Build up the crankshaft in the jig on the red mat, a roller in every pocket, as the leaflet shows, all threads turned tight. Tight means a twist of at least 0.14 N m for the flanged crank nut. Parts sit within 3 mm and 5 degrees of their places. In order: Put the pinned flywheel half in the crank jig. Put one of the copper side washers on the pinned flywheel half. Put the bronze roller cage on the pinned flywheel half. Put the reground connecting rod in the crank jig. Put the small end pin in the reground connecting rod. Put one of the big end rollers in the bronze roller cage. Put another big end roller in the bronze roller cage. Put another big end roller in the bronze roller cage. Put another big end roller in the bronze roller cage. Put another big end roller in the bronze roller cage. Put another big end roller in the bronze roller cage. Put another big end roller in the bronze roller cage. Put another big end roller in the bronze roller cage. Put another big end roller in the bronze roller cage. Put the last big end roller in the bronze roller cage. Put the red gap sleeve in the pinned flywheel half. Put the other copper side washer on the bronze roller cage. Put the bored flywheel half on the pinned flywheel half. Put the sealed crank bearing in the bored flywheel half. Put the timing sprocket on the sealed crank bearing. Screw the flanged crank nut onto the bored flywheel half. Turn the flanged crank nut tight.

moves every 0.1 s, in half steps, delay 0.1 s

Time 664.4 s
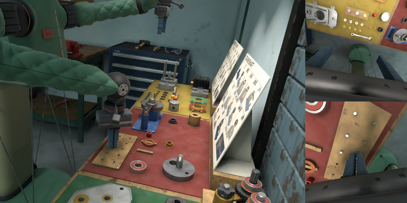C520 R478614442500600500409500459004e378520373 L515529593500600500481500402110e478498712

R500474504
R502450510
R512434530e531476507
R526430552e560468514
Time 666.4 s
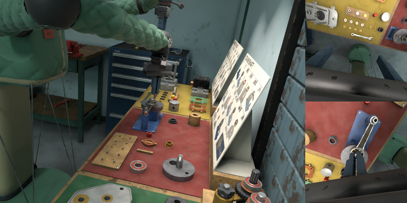C520 R512585508500600500409500459005e441502406 L515530594500600500481500402110e478497712

hold
hold
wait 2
R498498494
R497498493
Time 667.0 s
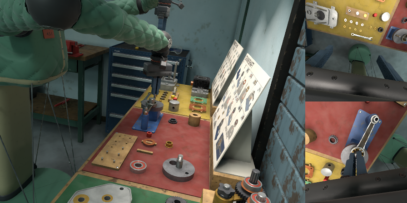C520 R512585508500600500409500459005e441502406 L515529594500600500481500402110e478497712

hold
hold
hold
R498516501
R498536501
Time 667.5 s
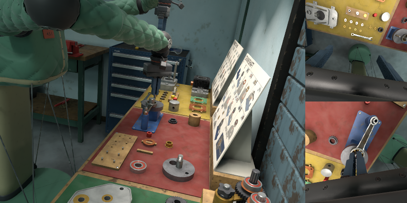C520 R512585507500600500409500459005e441503405 L515529594500600500481500402110e478497712

R496542500
R496534500
R497520499
R497512499
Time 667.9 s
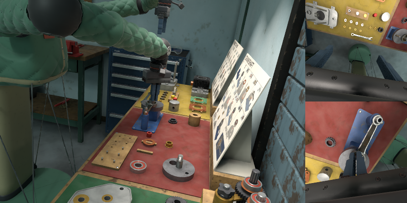C520 R511593507500600500409500459005e442506406 L515530594500600500481500402110e478497712

R497508499e509508507
R497508499e509506507
hold
hold
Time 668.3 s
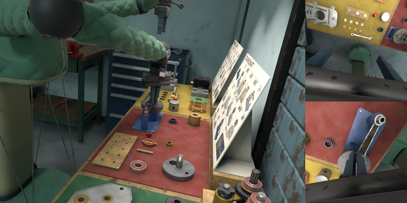C520 R511595507500600500409500459005e443507406 L515529594500600500481500402110e478497712

R497498499
hold
R497498499500500500511
hold
hold
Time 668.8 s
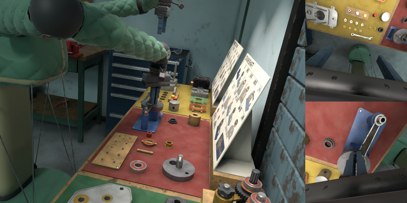C520 R511596507500600500409500459008e443507406 L515529594500600500481500402110e478497712

hold
R497494499
R496474495
R491454484
R481450458
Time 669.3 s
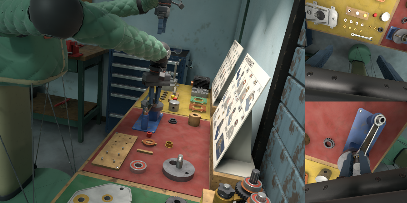C520 R511594507500600500409500459016e442506406 L515530594500600500481500402110e478497712

R469460430e443492456
R459480405e426502446
R452498390e412512439
R449512382e406522439
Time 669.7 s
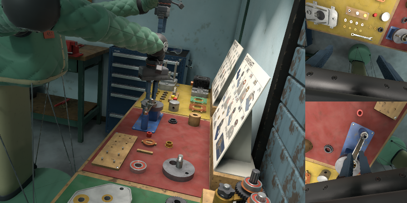C520 R505587491500600500409500459016e424504393 L515529594500600500481500402110e478497712

R451518382e403528443
R449524381e401526450
R450524384
R452532390
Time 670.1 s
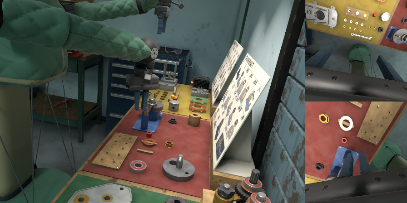C520 R497590470500600500409500459016e408508383 L515529593500600500481500402110e478498712

R457542401
R465554419e447528483
R475560439e470522491
R483564464e492522497
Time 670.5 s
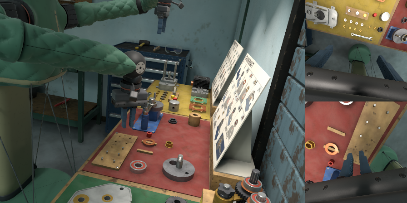C520 R487601447500600500409500459016e387515375 L515529593500600500481500402110e478498712

R490562480e506520500
R496544495
R498530501
R497516503
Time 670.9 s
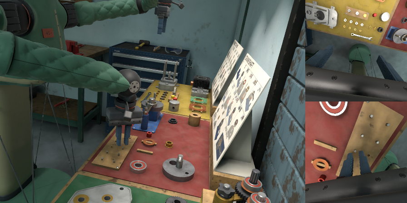C520 R486613443500600500409500459016e386519375 L515529593500600500481500402110e478497712

hold
hold
hold
hold
hold
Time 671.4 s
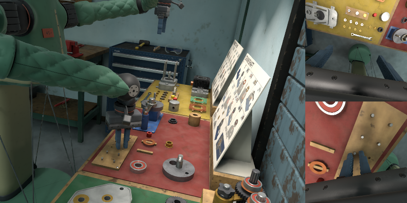C520 R486614443500600500409500459016e386519375 L515529593500600500481500402110e478497712

R500496504
R500496506
hold
hold
R499496503
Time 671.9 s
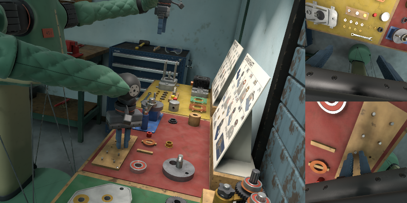C520 R486614443500600500409500459016e387519375 L515529593500600500481500402110e478497712

hold
R499496503500500500484
hold
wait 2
R499488503
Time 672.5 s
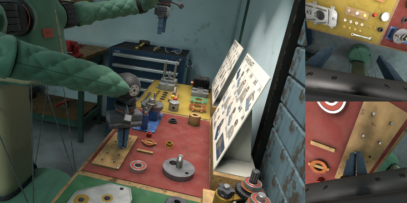C520 R486614443500600500409500459005e387519375 L515529593500600500481500402110e478497712

R500464504
R503438512
R507422532
R512420556e545468514
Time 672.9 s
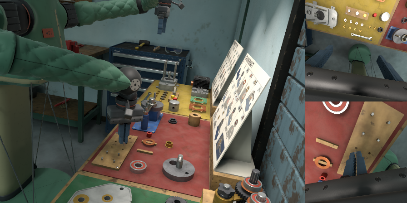C520 R487606445500600500409500459005e387517375 L515529593500600500481500402110e478497712

R523426581e575462525
R529442601
R533454616
R533468623e615474548
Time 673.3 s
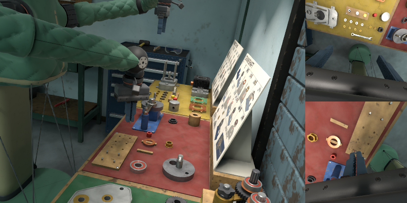C520 R492592462500600500409500459005e402509381 L515529593500600500481500402110e478498712

R534472624e618476555
R532470625500502500500e619476563
R531472623e614480568
R532474619e607482571
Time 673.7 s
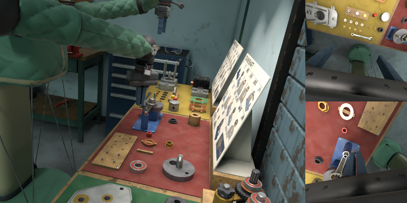C520 R498587488499600499408499460005e425504393 L515529593500600500481500402110e478497712

R529478613e601488573
R525484598e586492566
R523488581e572496559
R516496560e553502545
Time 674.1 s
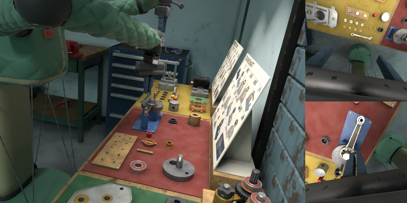C520 R504584508499600499408499460005e439501404 L515529594500600500481500402110e478497712

R510504541
R504508524
R500504511
hold
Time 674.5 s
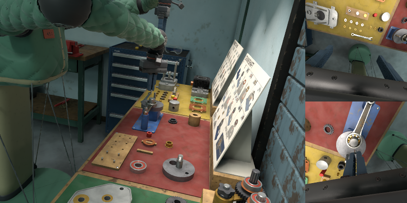C520 R507585518499600500408499460005e446501411 L515530594500600500481500402110e478497712

hold
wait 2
R497498497
R495500493
hold
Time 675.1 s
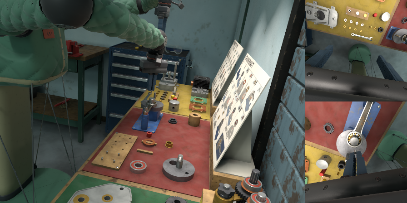C520 R507585519499600500408499460005e447501411 L515530594500600500481500402110e478497712

hold
hold
hold
R498516501
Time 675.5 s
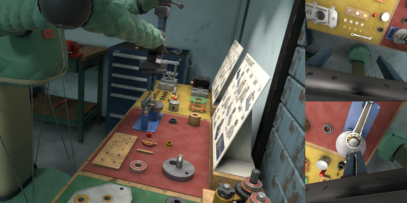C520 R507585518499600500408499460005e447501411 L515530594500600500481500402110e478497712

R498534501
R497542499
R498534496
R498524496
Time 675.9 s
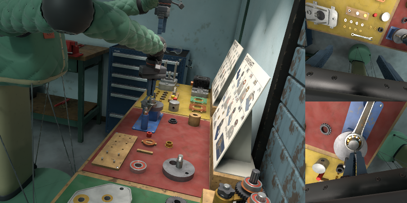C520 R507593518499600500408499460005e448505411 L515530594500600500481500402110e478497712

R497514499
R497508499
R497506499
hold
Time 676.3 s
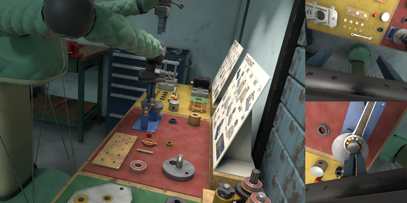C520 R507595518499600500408499460005e448507411 L515529594500600500481500402110e478497712

R497500499
hold
hold
R497498499500500500511
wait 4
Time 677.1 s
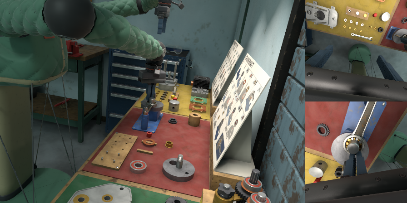C520 R507596518499600500408499460005e449507411 L515530594500600500481500402110e478497712

hold
R497482497e501490502
R495460493
R492442482500498500500
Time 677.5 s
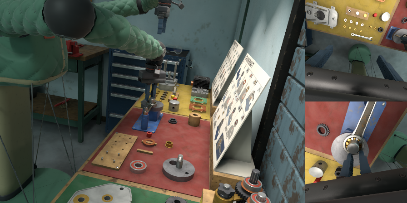C520 R507594518499600500408499460016e448504411 L515530594500600500481500402110e478498712

R485440463500494500500
R475450439502488499500
R466476412500484500500e430500440
R460500398500480500500e423512439
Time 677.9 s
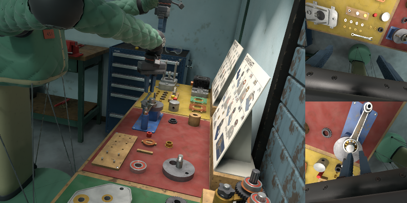C520 R504584509500600500411500455016e436501402 L515529594500600500481500402110e478497712

R459518389500478500500e415524436
R456528388500476500500e413530441
R456532388500476500500
R455532386500474500500
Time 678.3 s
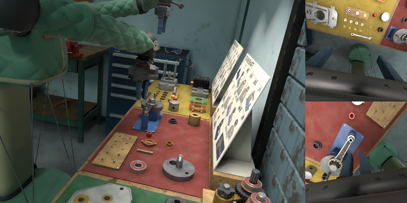C520 R496588486500600500420500441016e416506387 L515530593500600500481500402110e478498712

R457532390498474501500
R459532389498474501500e410526461
R459532389500476500500e408520466
R459532389500476500500
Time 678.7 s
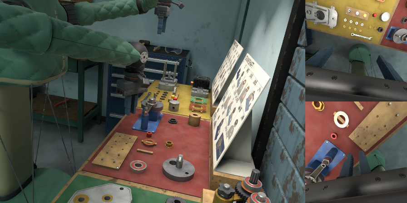C520 R487595462500600500432500426016e393512378 L515529593500600500481500402110e478498712

R459532396498478501500
R461538399498480501500
R467540414499482498500
R473544433500486500500
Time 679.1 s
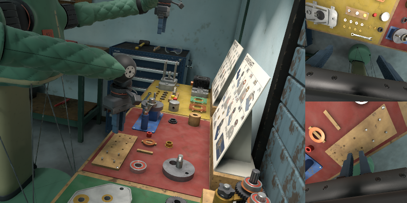C520 R480603440500600500444500417016e375518373 L515529593500600500481500402110e478498712

R482542456498490501500e486508497
R489540474498494501500
R494532492
R496522502
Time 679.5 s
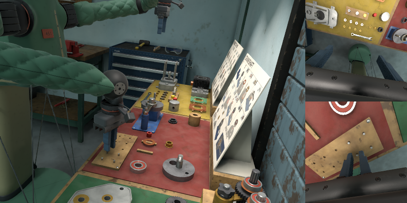C520 R477611432500600500450500414016e371520372 L515529593500600500481500402110e478497712

hold
hold
hold
hold
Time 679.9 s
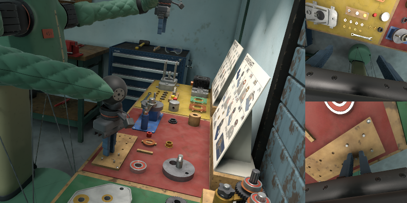C520 R476614432500600500450500414016e371521372 L515529593500600500481500402110e478497712

hold
hold
R500496504
R500496506
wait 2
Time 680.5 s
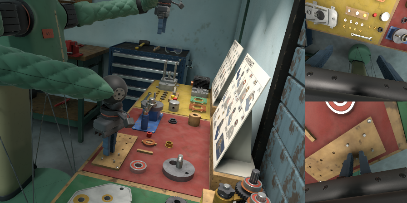C520 R477614432500600500450500414016e372521372 L515529593500600500481500402110e478497712

hold
R498496501500500500484
hold
hold
hold
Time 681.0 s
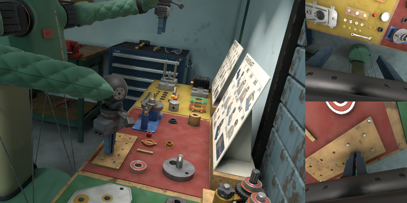C520 R477614432500600500450500414005e372521372 L515529593500600500481500402110e478497712

R500492504
R500468506
R504446516
R514432535
